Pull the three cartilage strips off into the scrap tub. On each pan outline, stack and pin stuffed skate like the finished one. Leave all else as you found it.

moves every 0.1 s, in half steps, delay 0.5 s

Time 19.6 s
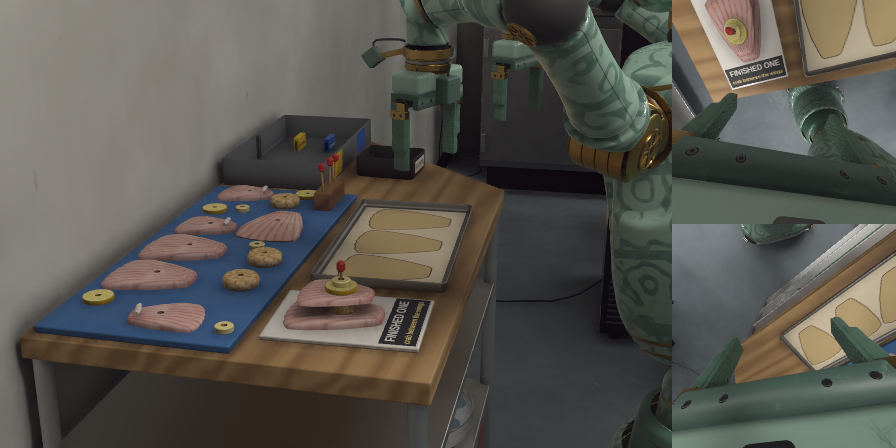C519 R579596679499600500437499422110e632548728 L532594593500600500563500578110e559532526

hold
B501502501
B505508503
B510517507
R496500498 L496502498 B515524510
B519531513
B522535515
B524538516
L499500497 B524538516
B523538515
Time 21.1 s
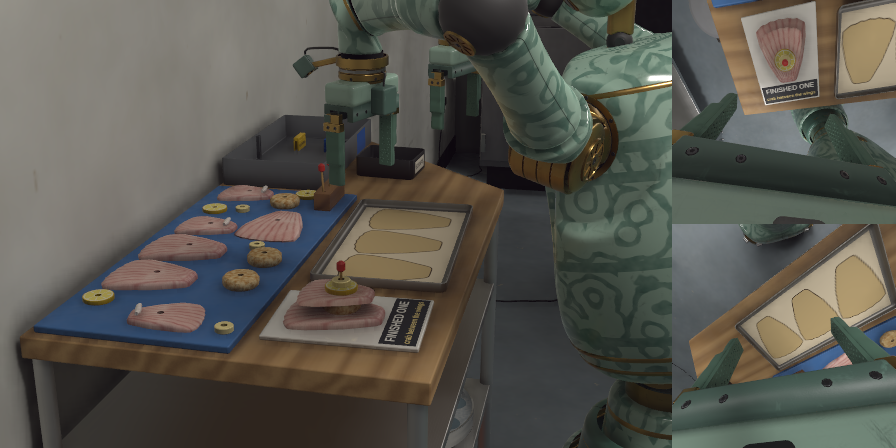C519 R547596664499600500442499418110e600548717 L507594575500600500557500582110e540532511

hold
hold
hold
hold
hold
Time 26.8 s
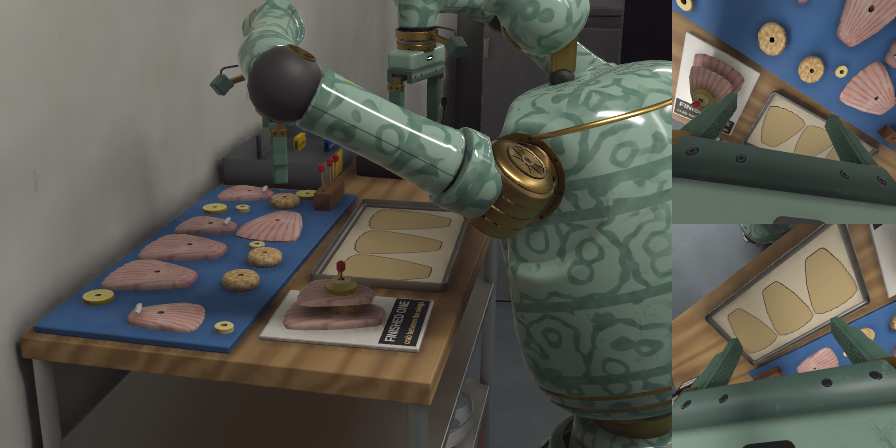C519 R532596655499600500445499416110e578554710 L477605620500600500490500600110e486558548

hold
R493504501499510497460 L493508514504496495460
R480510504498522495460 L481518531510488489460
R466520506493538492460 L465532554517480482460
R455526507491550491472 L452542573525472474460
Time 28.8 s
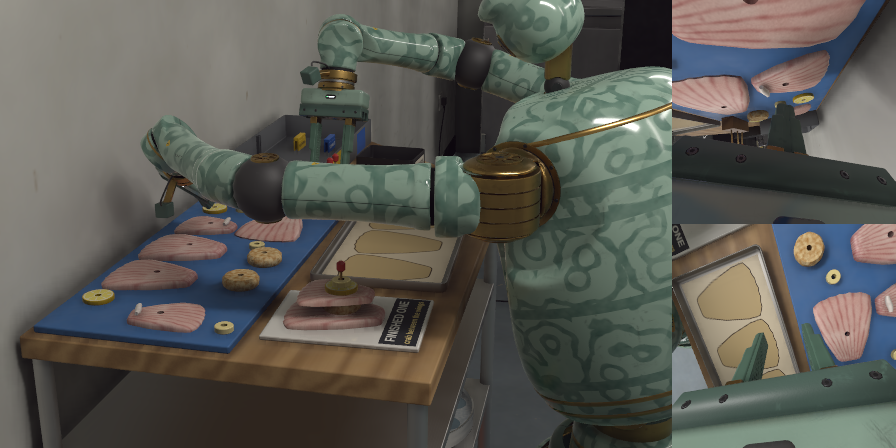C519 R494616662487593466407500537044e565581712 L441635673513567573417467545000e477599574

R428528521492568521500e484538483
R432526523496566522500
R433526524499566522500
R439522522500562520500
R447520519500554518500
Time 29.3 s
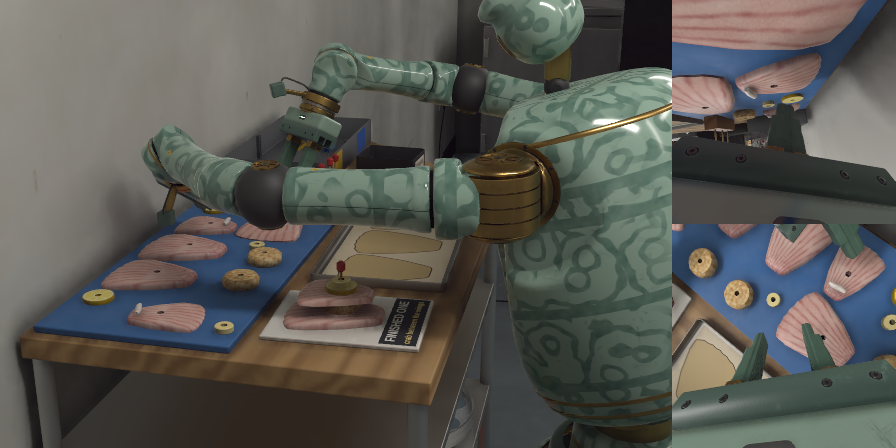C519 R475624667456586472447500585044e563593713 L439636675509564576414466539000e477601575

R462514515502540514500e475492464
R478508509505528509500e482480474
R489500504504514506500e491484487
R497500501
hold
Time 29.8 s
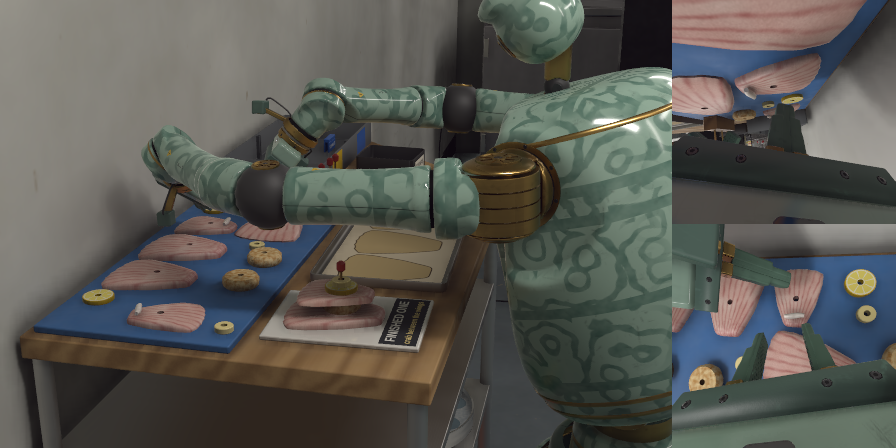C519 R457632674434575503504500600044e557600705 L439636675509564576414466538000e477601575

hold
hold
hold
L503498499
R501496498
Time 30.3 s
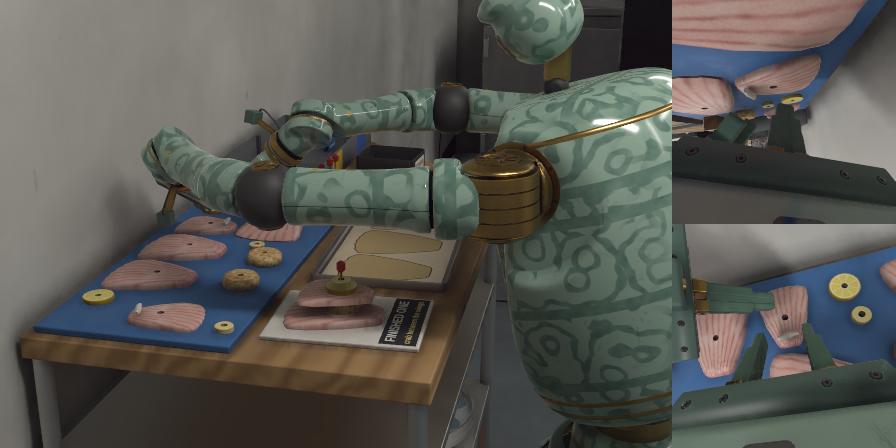C519 R451635677431570519526499597044e553598700 L439636675509564576414466538000e477601575

hold
hold
hold
R492516503e495500491 L505512513500502500500
R483532508501502498500e491504482 L506526525499502502500
R485538508e492512485 L506534525
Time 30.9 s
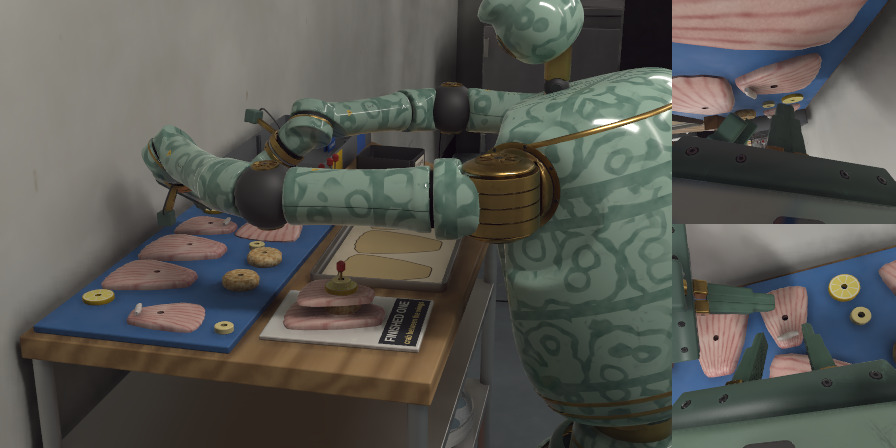C519 R451635677431570519526499597044e553598700 L439636675509564576414466539000e477601575

R492534503e495516491 L502532514
R496518498 L502518505
hold
hold
R502498501500500500494
hold
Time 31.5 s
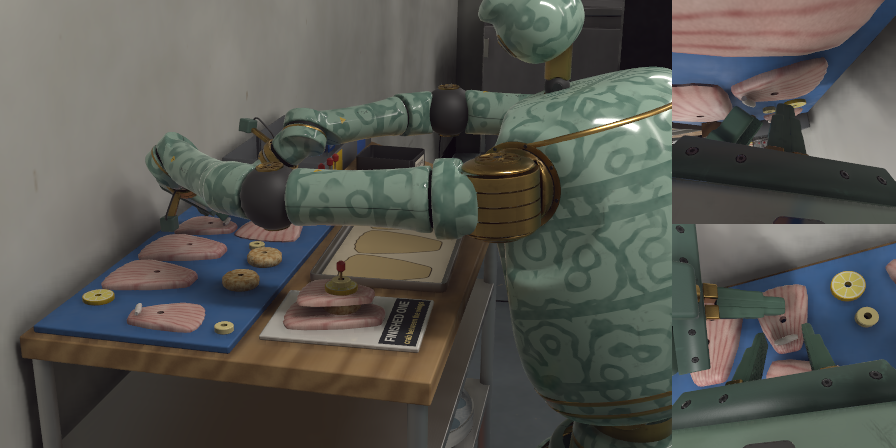C519 R448640678432571520527499596044e551599697 L440641679510564576415466540000e479603580

R503498499500500500494
hold
R501498498499500502494
hold
R500496500500500500500
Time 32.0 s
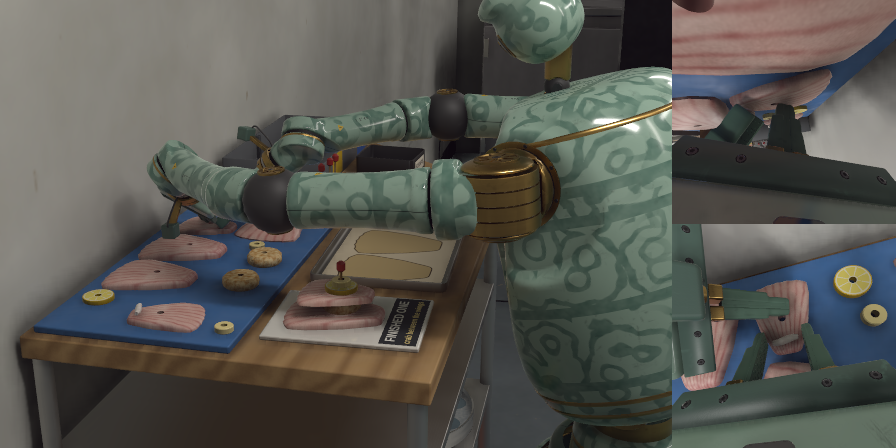C519 R448643678432571520527499596037e551601696 L440643680509564576415466539000e479604581

R500490500
R503484499500500500494
R503480499
R505476498
R508476497
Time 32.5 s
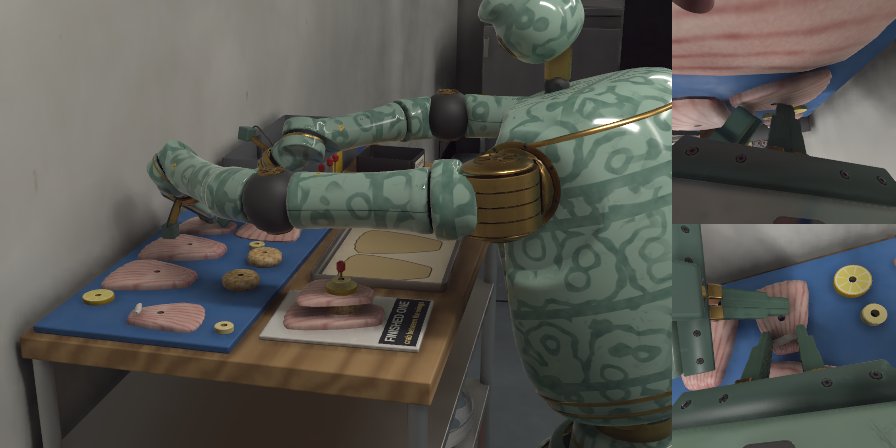C519 R448643678432570520527499596030e551601697 L440643680509564576415466539000e479604581

R510478498
R507484499
R503494499
hold
hold
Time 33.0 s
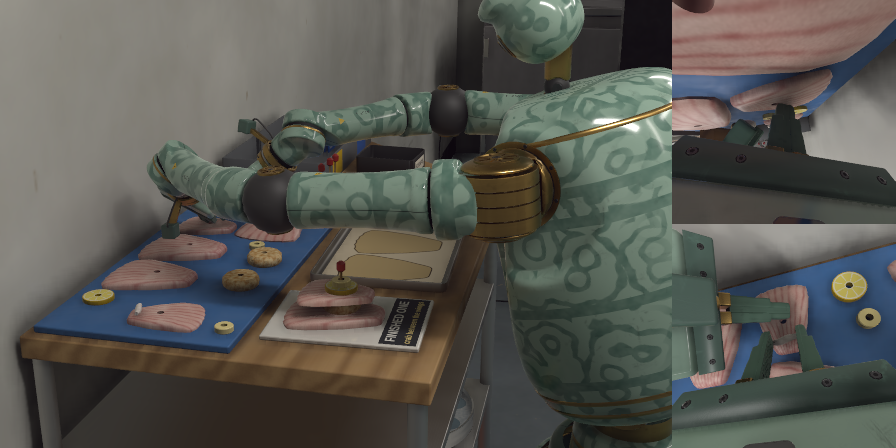C519 R448639678432570520527499596029e551598697 L440643680509564576415466539000e479604581

R513494515500498500500 L502482496
R526490534501496498500 L501466494
R543484560499496497500 L501462494
R555480577498496495500 L503472495
R565476592498494495500
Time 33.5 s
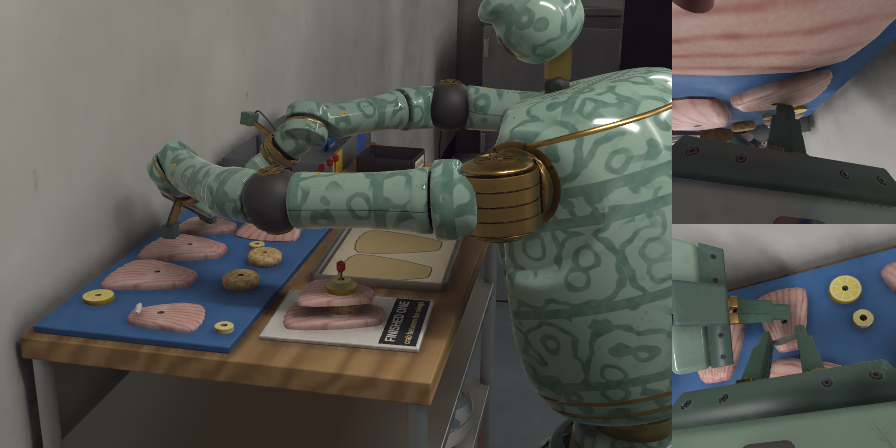C519 R449636677432570520527499596029e552597698 L440643680509564576415466539000e479604581

R570474600498492495500 L501494498
R573474603498492495500
R574474606501492494500
R575474604501492494500 L501498498
R573474603499492493500
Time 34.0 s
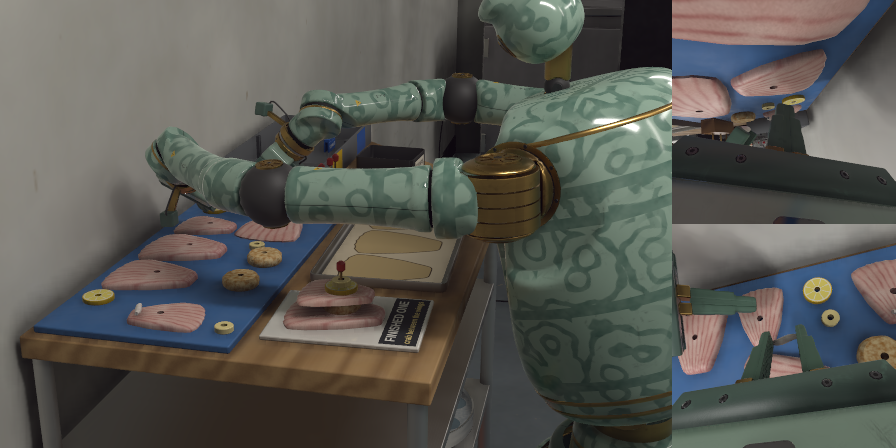C519 R457633689433572518524499597029e560595709 L440637679509564576415466539000e478601579

R573474603499492493500
R572474605499494493500
R573474603500494496500
R573474603500492496500
R573474603501492494500
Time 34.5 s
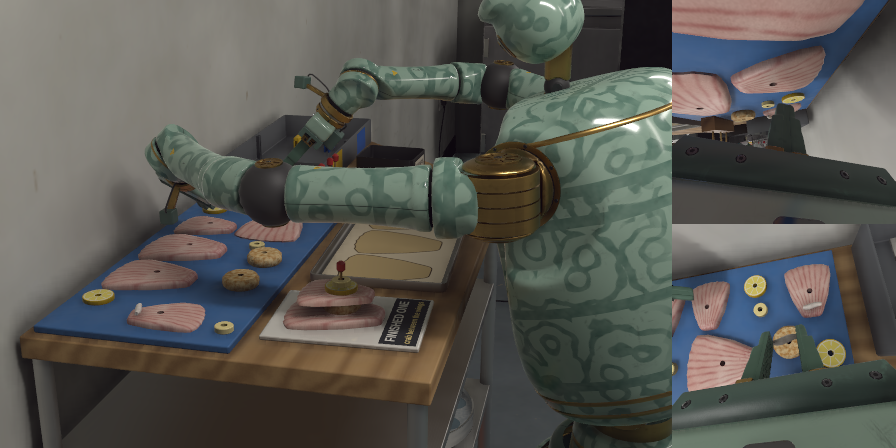C519 R476627715435575512517499599029e582592727 L439636678509564576415466539000e478601579

R573474603499494493500
R574474601501494494500
R572474600501492494500
R567478593501494494500
R560486584500494496500
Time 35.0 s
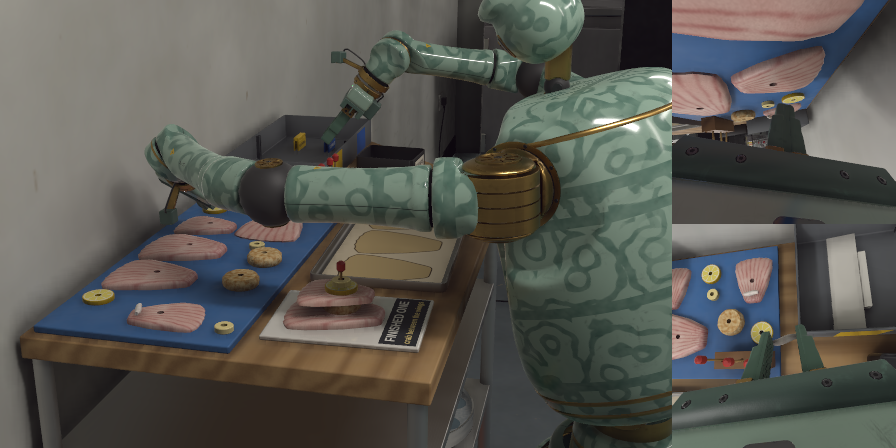C519 R496620743438578507510499599029e601591734 L440636678509564576415466539000e478601579

R552512569502494496500
R540540552502496496500
R525568532
R510578511
R504566502
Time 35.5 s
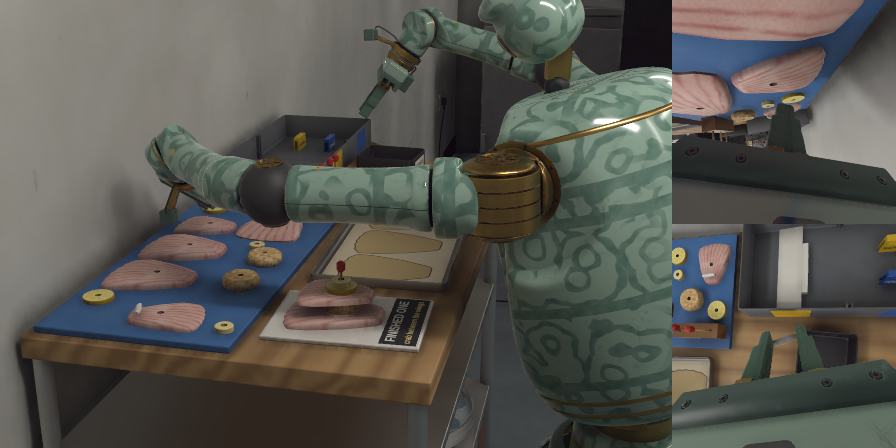C519 R515614770442582503504499600029e609588736 L440636678509564576415466539000e478601579

R503544499
R502522496
R501508498
hold
hold
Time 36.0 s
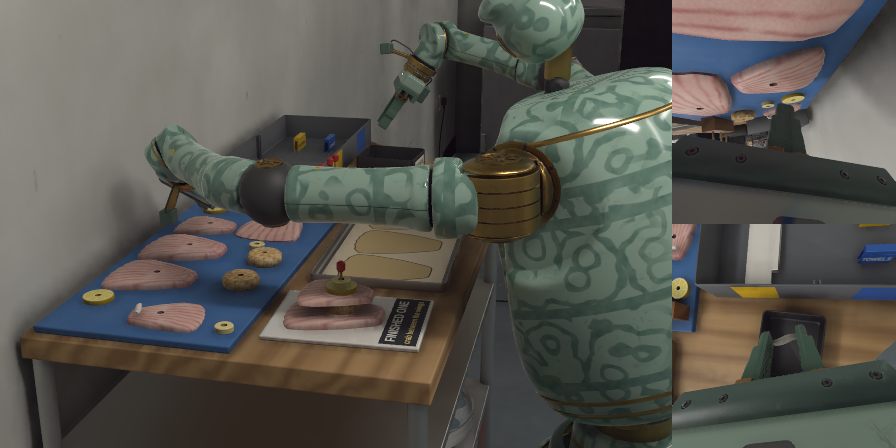C519 R524626781444583501501499600029e611592736 L439636678509564576415466539000e478601579

R503510495
R502522492
R501534494499500502500
R502540496
R503534499
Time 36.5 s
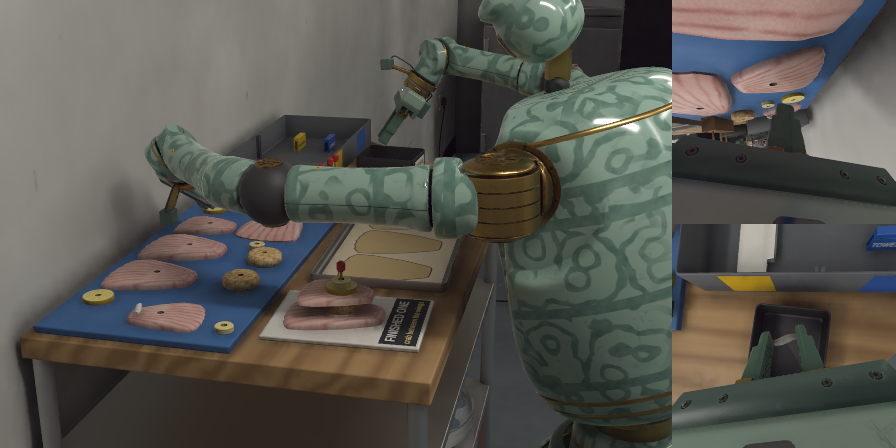C519 R524633781444583501501499600029e612595736 L439636678509564576415466539000e478601579

R500522500
R501510498
R501502498500500500515
hold
hold
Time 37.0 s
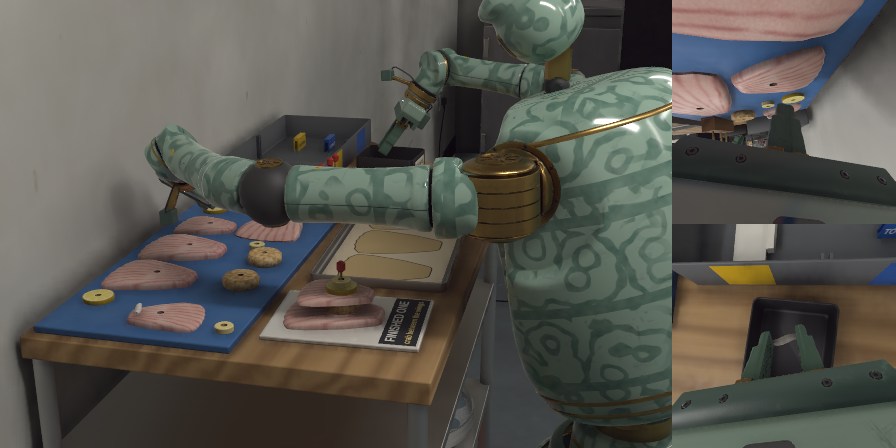C519 R525640780444583501501499600029e613599737 L439636678509564576415466539000e478601579

hold
hold
hold
R500482500
R499462497
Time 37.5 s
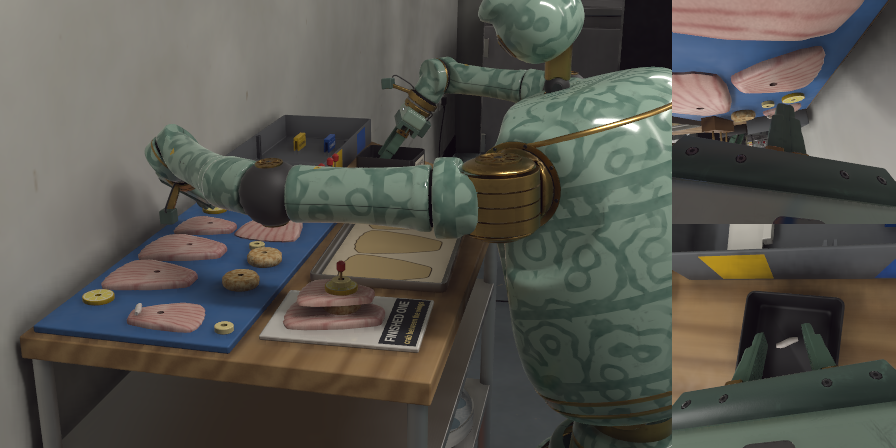C519 R525643780444583501501499600044e613600737 L440636678509564576415466539000e478601579

R495440491
R491428482
R476424462e492460498
R465428444
R463434438
R467442444
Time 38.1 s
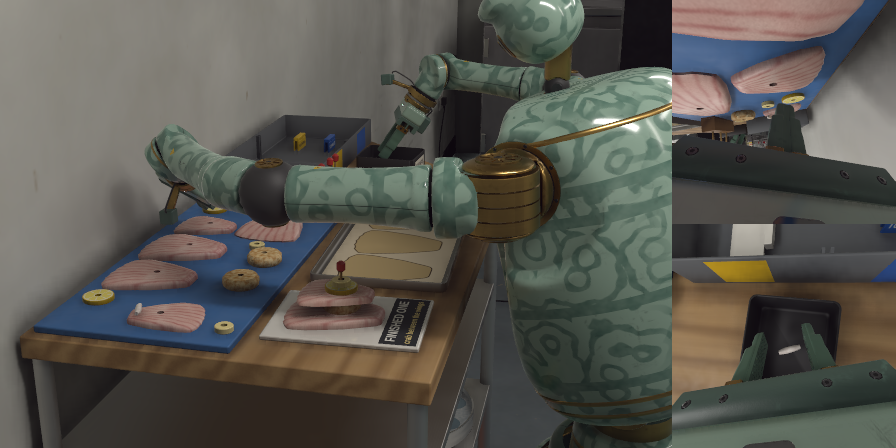C519 R524639780444583501501499600044e613599737 L439636679509564576415466539000e478601579

R475456459
R484470473
R492486485
hold
hold
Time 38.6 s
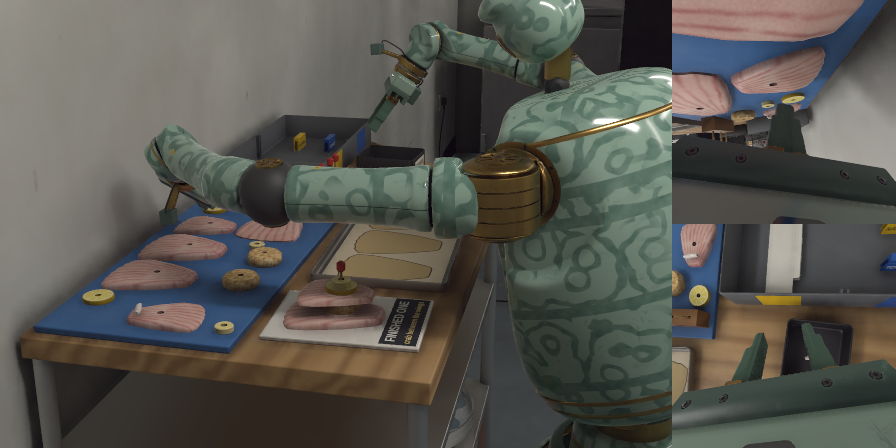C519 R518621770444583501501499600044e611590736 L439636678509564576415466539000e478601579

hold
B500501505
B499505517
B498510535
B498515551
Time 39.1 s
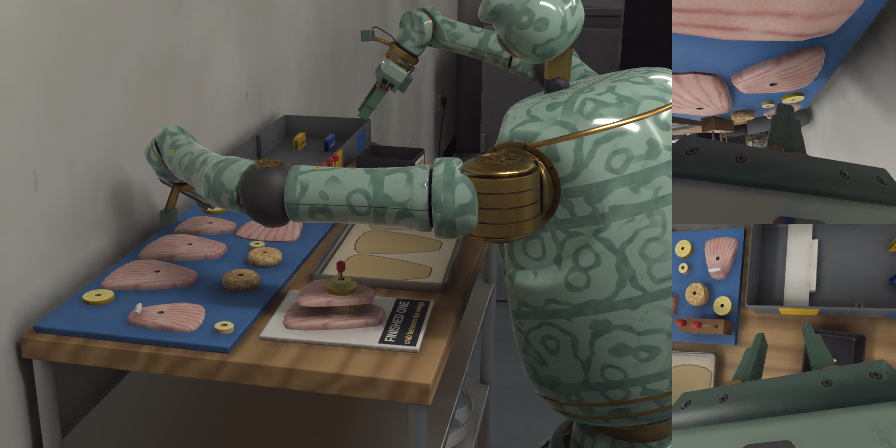C519 R513615764444583501501499600044e609587735 L440636678509564576415466539000e478601579

B497518562
B496519565
R503496499 B496518563
B497515554
B498511542
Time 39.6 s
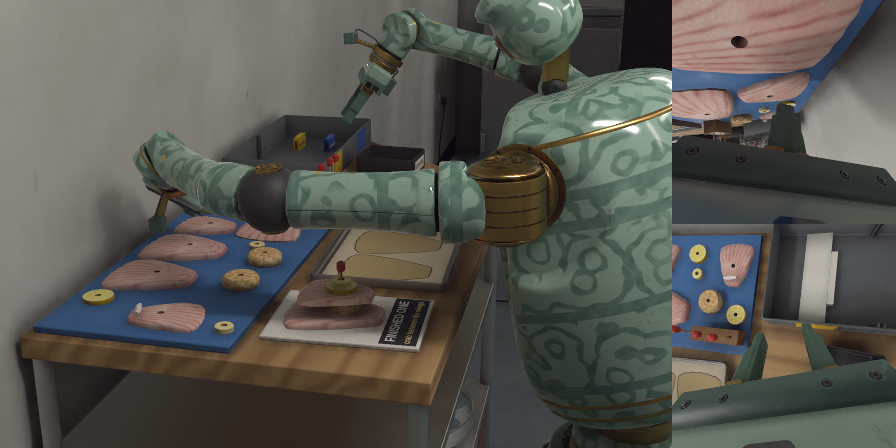C519 R501615754444582497494500600044e601587733 L433636664504565576412466533000e478601570

B499506522
B500503511
B501505517
B502510534
B502514551
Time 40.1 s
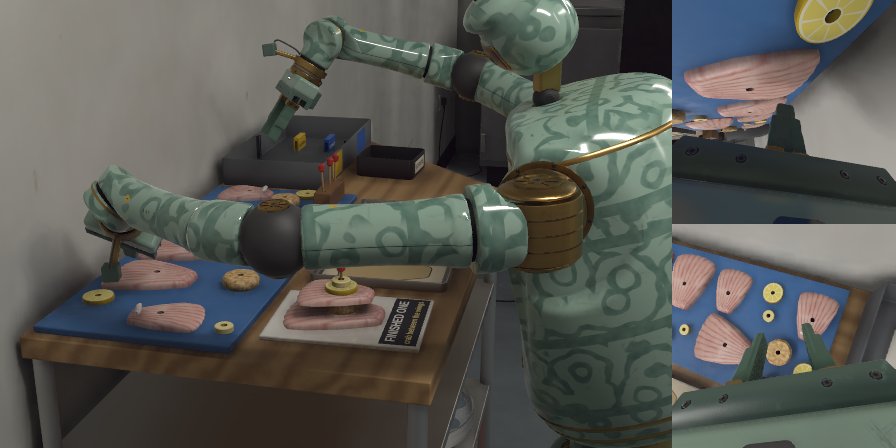C519 R464614716446583485472499596044e566587718 L418636613487564576407466513000e483601532

B502517562
B503518565
B503518563
B502516555
B501512542
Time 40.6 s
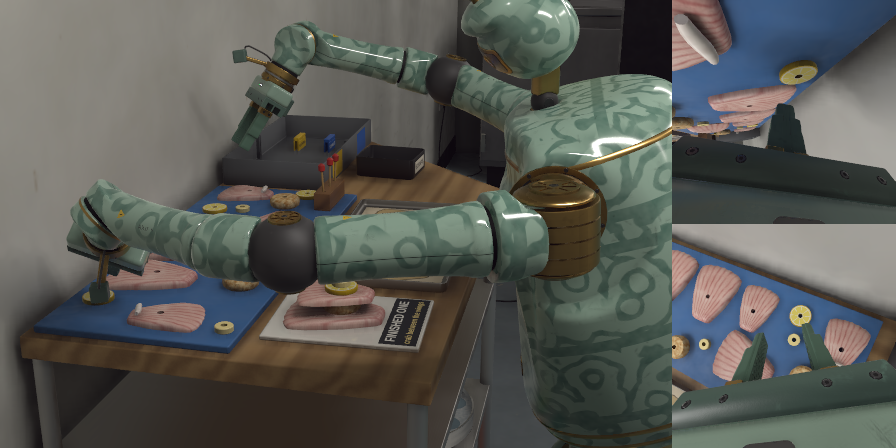C519 R451615699447582480464500593044e553587710 L414636593480565574406466505000e487601517

B501507525
hold
hold
hold
hold
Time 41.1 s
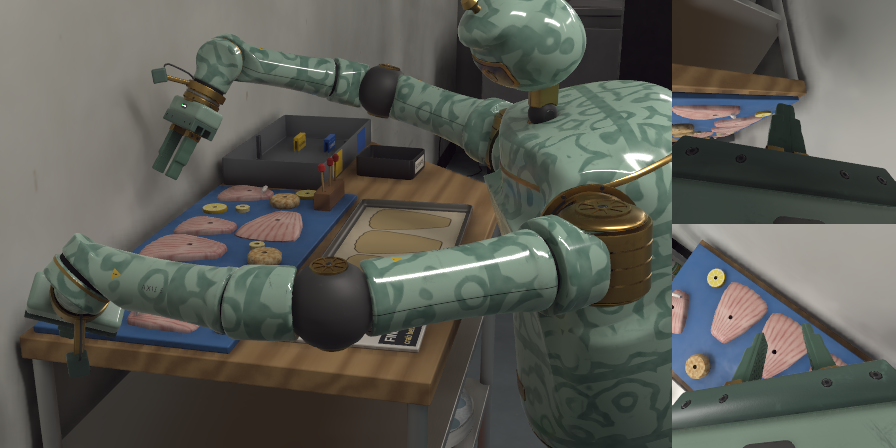C519 R425615652453583469444499583044e522587685 L413637540465564568407466484000e500601483

hold
hold
hold
hold
R502504481500494500478 L511498514496508500500
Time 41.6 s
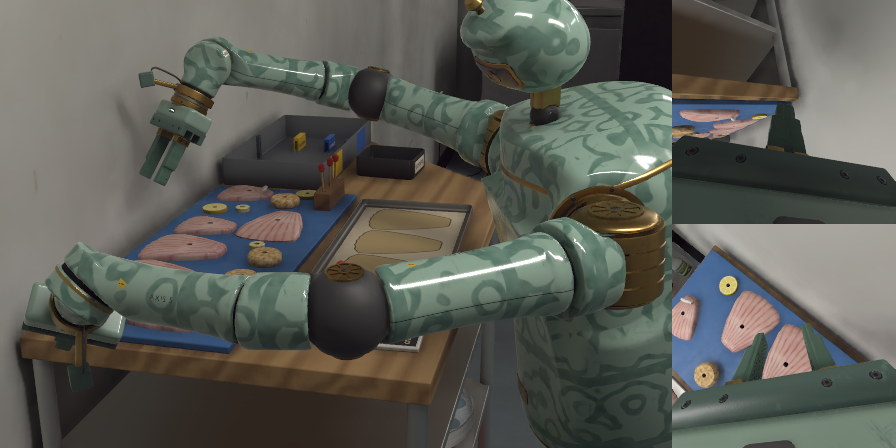C519 R423615647454583467442500581044e516587680 L414636534463564567408466482000e504601476

R505510461500484500500 L523498531490516502500
R507518435499474502500 L537498553485526504500
R509524411499466502500 L551498570481534507500
R511530392499460502500 L560496584478542509500
R512532382497456501500 L567496592474548512500
R510534381497454501500 L568496594473550514500
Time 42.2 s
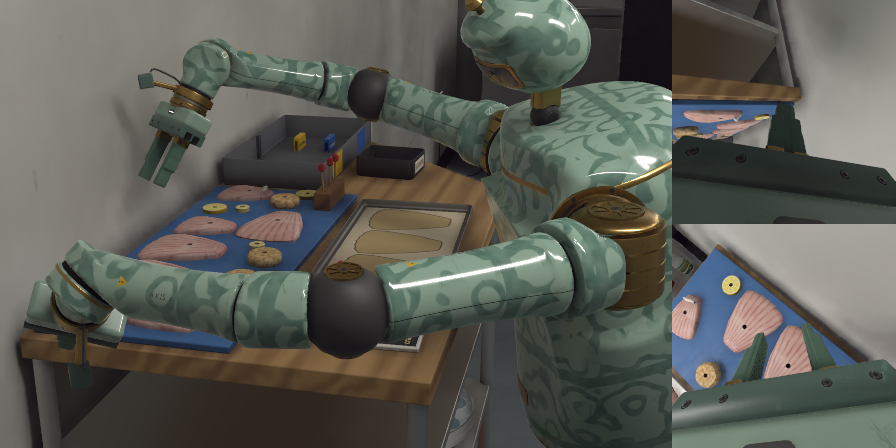C519 R423615644455583466439499579030e516587679 L415636536465566567407465486000e503601477

R510534381497454501500 L567494593475548515500
R511534379499454502500 L558494583480544515500e492476549
R511532383499456502500 L547496569484536515500
R511530392500458500500 L537496553490528513500
R509526411498464499500 L524498533494518508500
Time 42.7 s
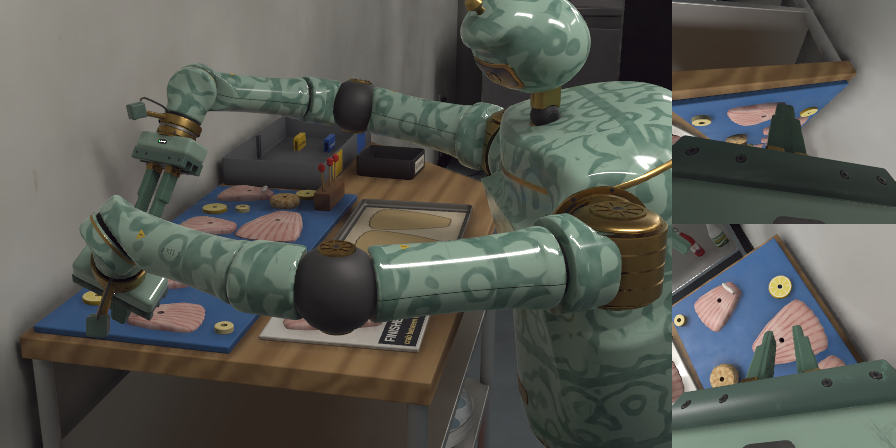C519 R425623618468582452416499554022e509591672 L429636556482577562413459526000e501597483

R506518432497474501500 L514496518496510503500
R504510458499484502500
R503504479
R502500492500496500500
hold
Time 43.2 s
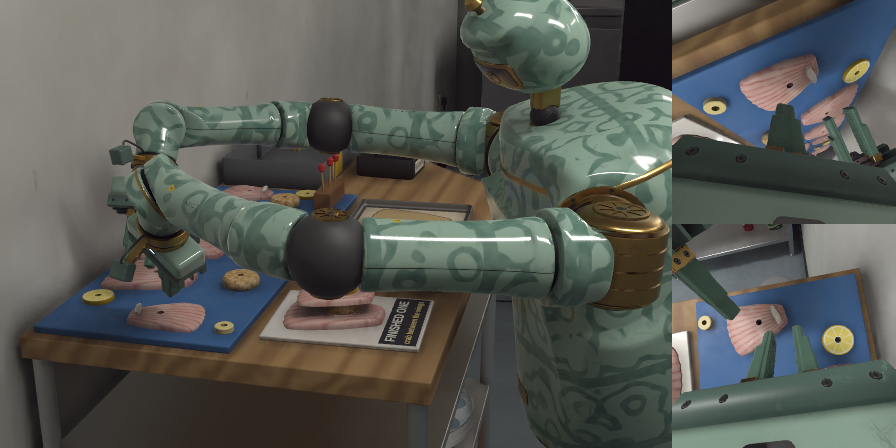C519 R427632588490582443401499516022e498595652 L442635575492584554433456559000e499592495

hold
R502518496 L500518509501500503500
R504536491 L500536520
R502542490 L498542519
R503532495 L498534510
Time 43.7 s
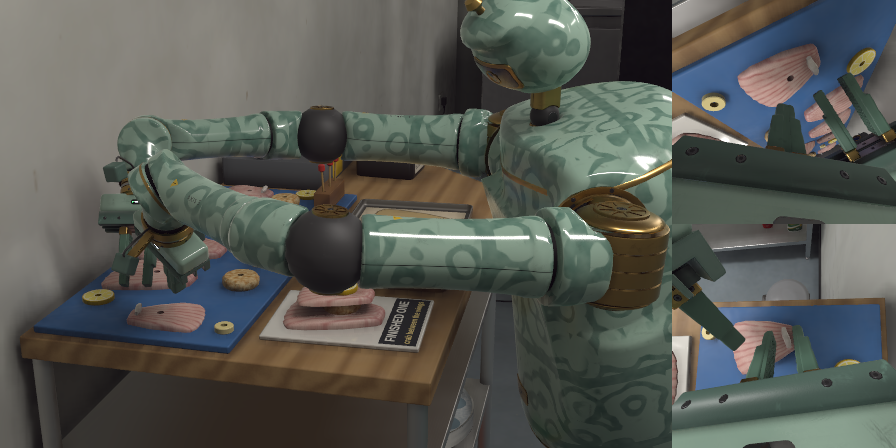C519 R427634579497581442400499505022e494596642 L443635576493585553435456562000e499592497

R504518497 L501520503
hold
hold
R500498500500500500494 L502500501
hold
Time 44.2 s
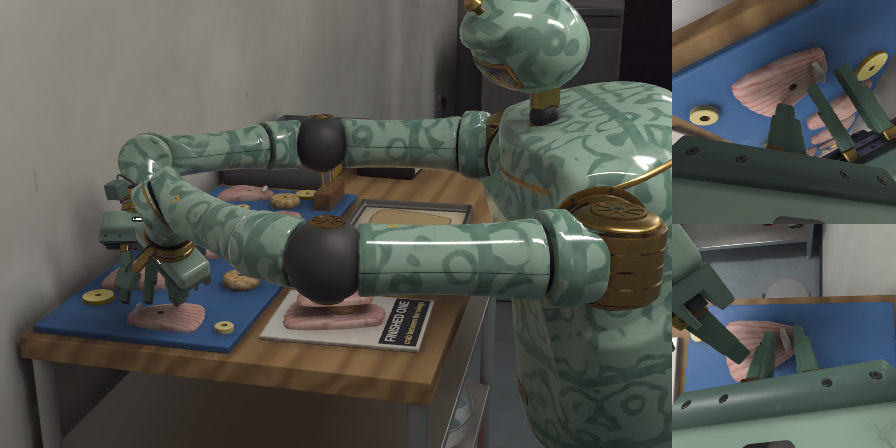C519 R427642578497581442400499505022e494599641 L442642579492584553435455562000e499596499

R500498500499500502494
hold
R502498501500500500497
hold
R503498499500500500497
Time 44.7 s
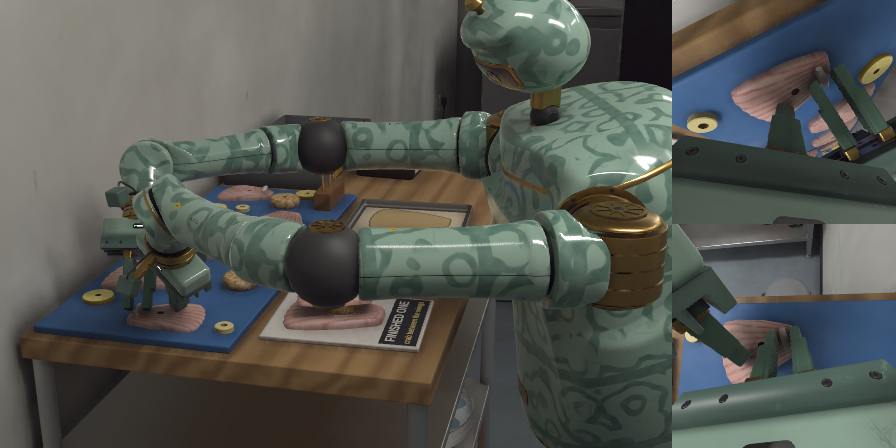C519 R427643578497581442400499505016e494600641 L442644579492584553435455561000e499597500

R503492499
R502484501
R502476501
R501476503
R502474505
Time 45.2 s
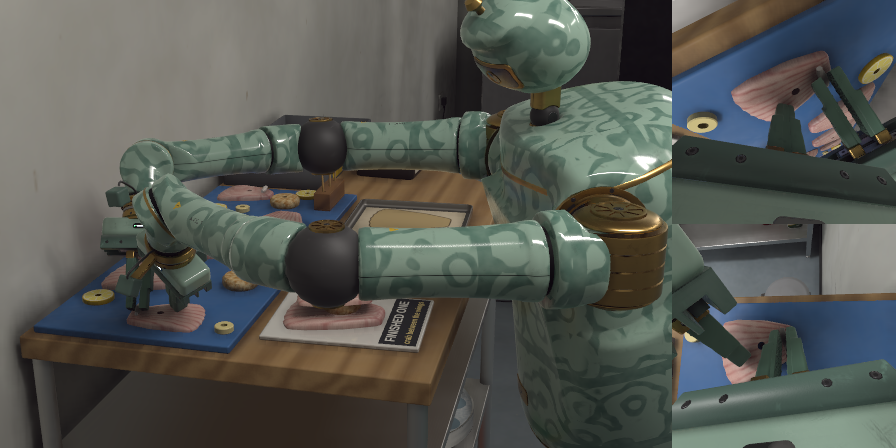C519 R427643578496581442400499505007e494600642 L442644579492584553435455561000e499597500

R501476507
hold
hold
R502498501
hold
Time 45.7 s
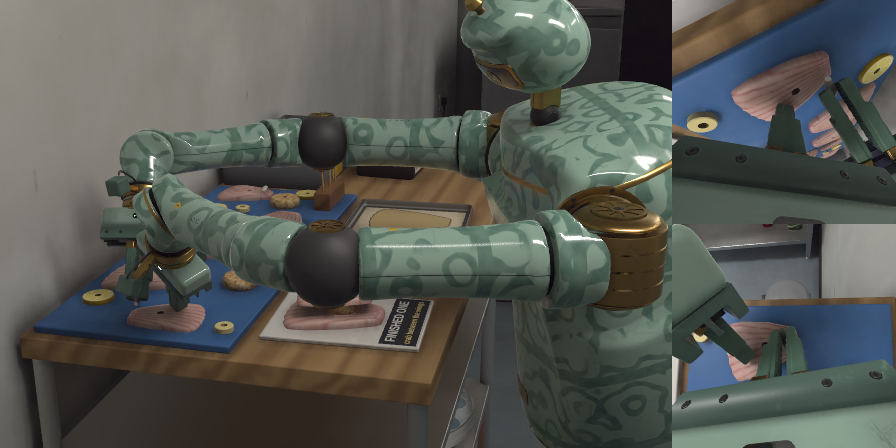C519 R427639578496581442400499505007e494599642 L442644580492584553435455561000e499597500

R501494503 L501496498
R499482511 L503480499
R501462522 L508464497
R499436539 L529460498
R499416553 L553468501
R500410557 L576484503e509470449
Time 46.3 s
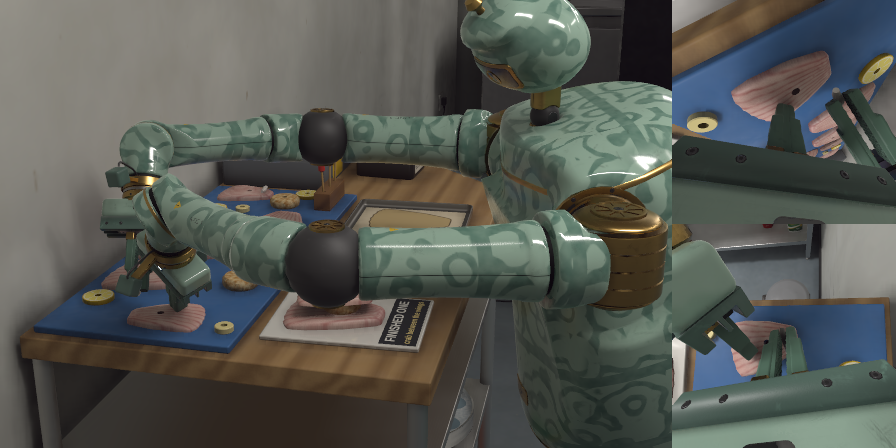C519 R427636579496581442400499505007e494597643 L442644579492584553435455561000e499597500

R499412555 L596496503
R499432539 L604502505
R501454525 L599502505
R500478513 L575502505
L552502502
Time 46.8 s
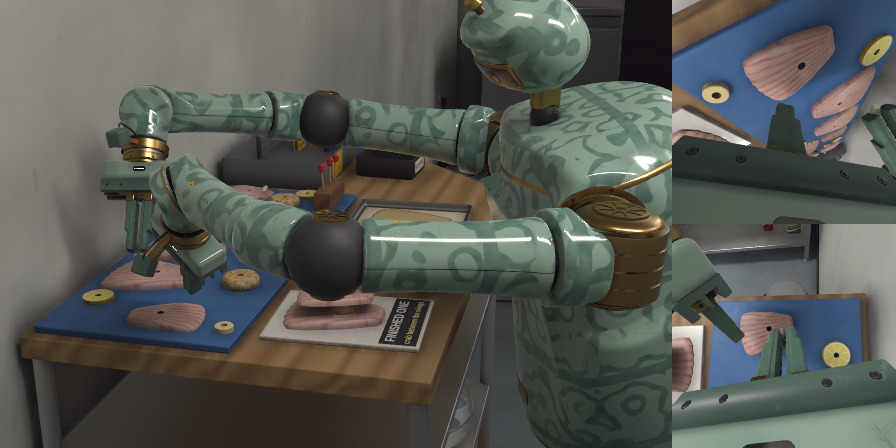C519 R427621588496581441400499505007e496590646 L450637579491584553435455561000e499593495

L528500502
hold
hold
hold
B500497495
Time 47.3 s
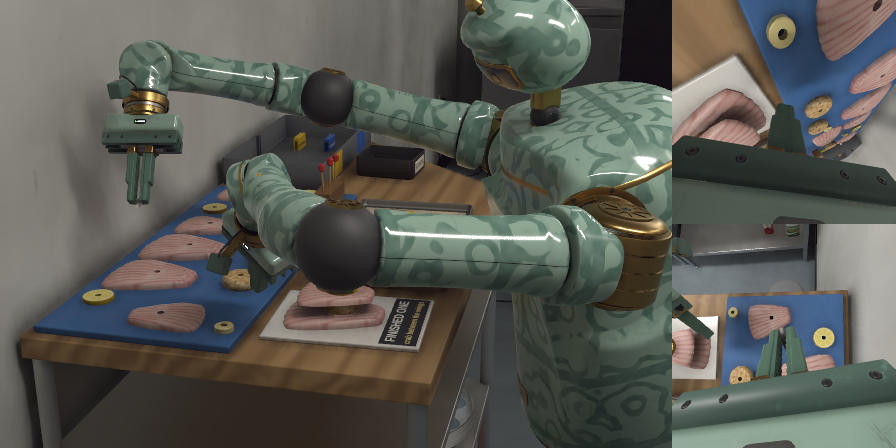C519 R427608596496581441400499505007e497581646 L472637580491584553435454561000e502586483

B498490482
B496480464
B494472448
B493467439
B493467440
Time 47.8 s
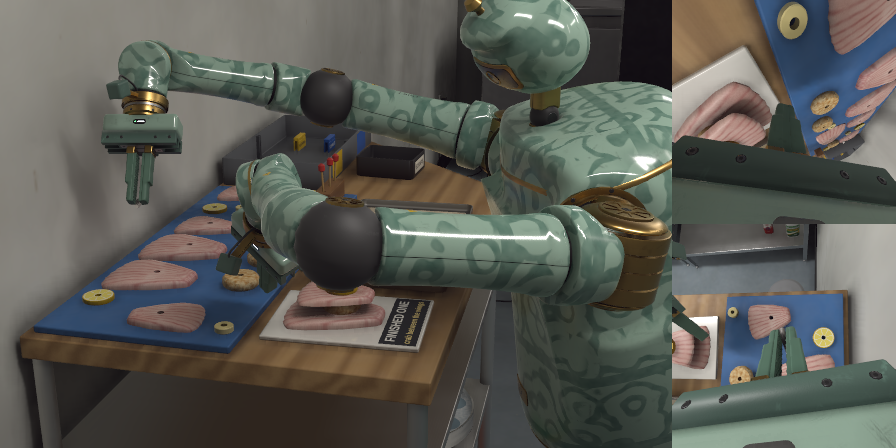C519 R427609596496581441400499505007e497581646 L475637581492584553435455561000e502585483

B493471446
B495479461
B498488479
B500493488
B501489479
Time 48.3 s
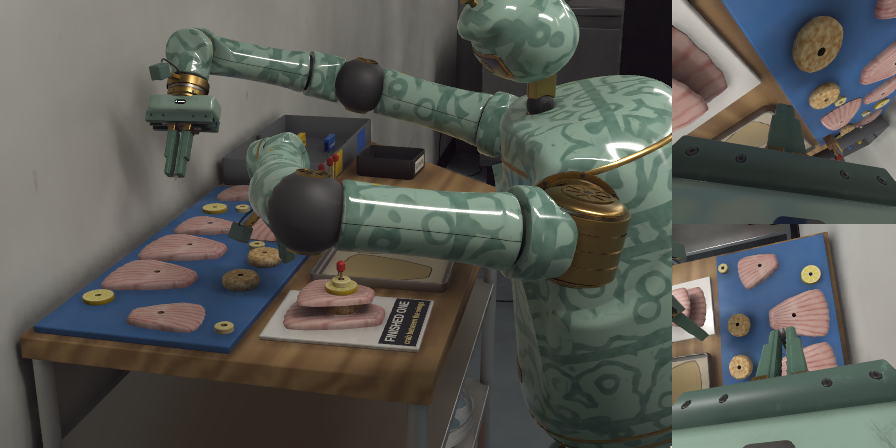C519 R436609638487581443402499521007e511581671 L481637615501584554446455571000e494585509

B502479462
B502470446
B501466439
B501467440
B501472448
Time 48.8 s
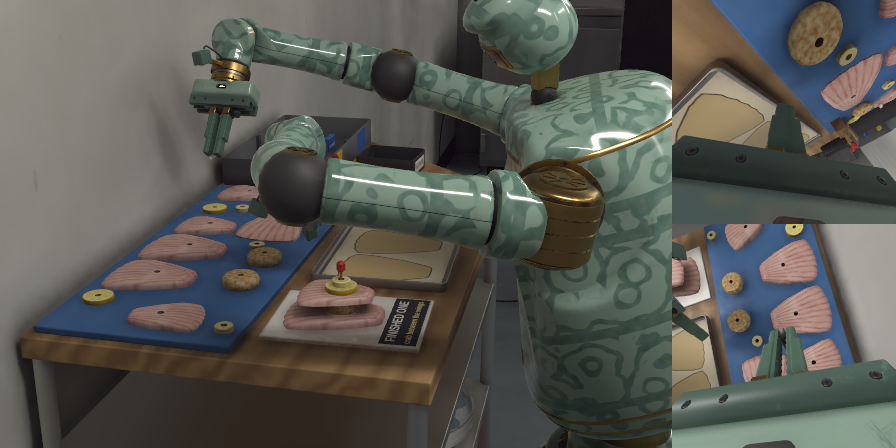C519 R447609664481581445405499532007e527581693 L488637636506584554454455576000e489585534

B501480463
B501490482
B502493488
B505488477
B507479459
